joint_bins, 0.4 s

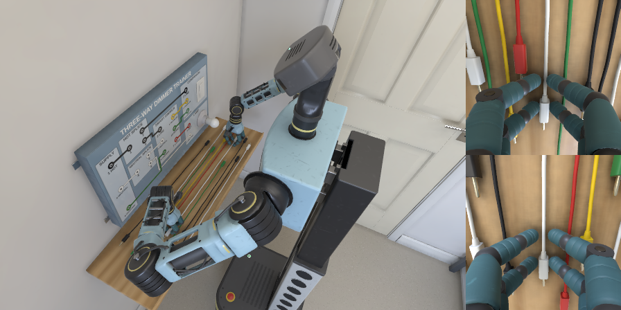R joints 52 71 -89 93 76 -55 26, 396 -392 15, 0 3 -100, 100 -1 0, 10, tips 19 -13 131, 19 13 131, -19 14 131, -19 -15 131. L joints 53 41 -89 97 59 -69 60, 406 147 16, 0 -4 -100, -100 1 0, 5, tips 19 11 131, 19 -10 131, -19 -12 131, -19 15 132. Torso joints 796. Base. Camera 2 545 1016, 26 -62 -74, -90 -43 5

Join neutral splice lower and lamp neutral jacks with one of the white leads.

128 128 128 128 128 128 128 1 128 133 128 128 123 128 128 129 128 128 127 128 128 128 128 128 128 128 128 0 128 123 128 128 133 128 128 126 128 128 131 128 128 128 128 128
